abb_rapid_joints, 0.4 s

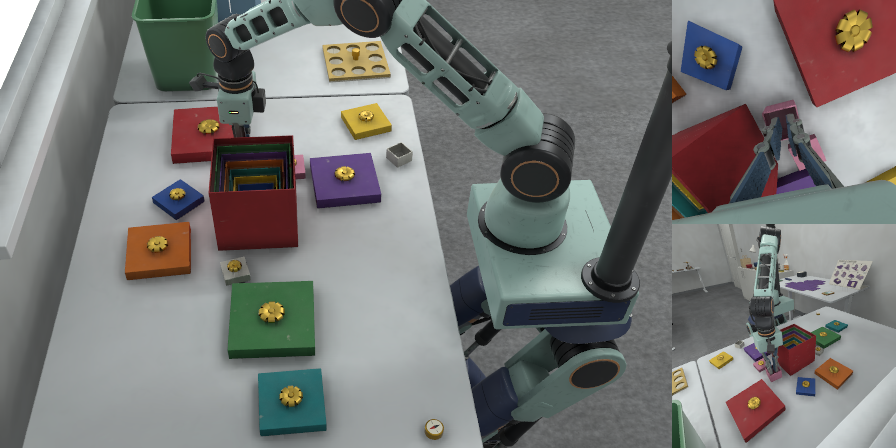R joints 19 45 -18 84 16 54 -35, 521 -294 851, 0 0 -100, -12 -99 0, 11. Torso joints 304. Base. Camera 390 899 1857, -3 -70 -71, -100 5 0
MoveAbsJ [19.1,45.0,-18.0,83.6,15.6,53.9,-34.6], vmax, fine, tool0;
g_MoveTo 11.3;
Set_torso [304.1];
Set_base [0.0,0.0,0.0];

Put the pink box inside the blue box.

MoveAbsJ [19.1,45.1,-18.0,83.5,15.6,54.0,-34.6], vmax, fine, tool0;
g_MoveTo 26.5;
Set_base [0.1,-0.1,0.0];
